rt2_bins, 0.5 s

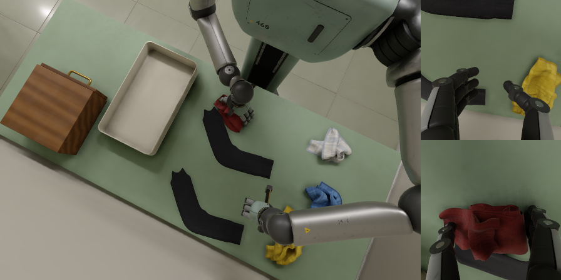R 222 -32 798, -1 0 -100, 17 99 -1, 126, tips 0 -75 145, 23 74 147, 0 74 147, -23 74 146. L 551 212 886, 1 0 -100, -19 98 0, 45, tips 0 33 145, 23 -30 147, 0 -30 147, -23 -30 147. Base. Camera 508 -5 1783, -12 -6 -99, -46 89 0

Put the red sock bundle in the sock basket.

0 128 131 127 128 128 128 55 128 138 128 128 114 128 128 115 127 128 114 128 128 128 128 128 128 128 164 128 128 128 128 128 128 128 128 128 128 128 128 128 128 128
